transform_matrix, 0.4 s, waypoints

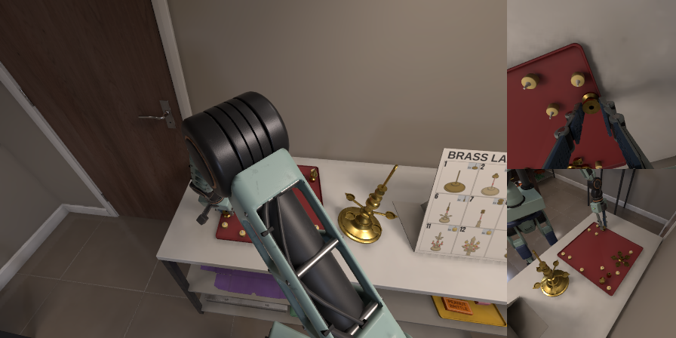R 396 443 42, 34 6 -94, -17 98 0, 31. Camera -4 166 727, 66 27 -70, 38 -93 0
matrix: -0.925 -0.174 0.338 0.396 -0.163 0.985 0.063 0.443 -0.344 0.003 -0.939 0.042; gripper: 0.031

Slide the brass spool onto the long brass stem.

matrix: -0.925 -0.175 0.338 0.397 -0.163 0.985 0.063 0.443 -0.344 0.003 -0.939 0.057; gripper: 0.000
